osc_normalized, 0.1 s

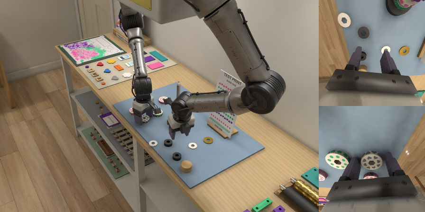R -3 -122 826, 0 0 -100, 96 29 0, 66. L -21 122 898, -7 -22 -97, -97 22 2, 50. Camera 592 902 1737, -45 -68 -58, -83 55 0

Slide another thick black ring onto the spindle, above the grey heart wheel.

[-0.001, 0.002, -0.006, 0.000, 0.000, 0.000, -0.02, 0.052, 0.061, -0.049, 0.083, -0.019, 0.041, -0.07]
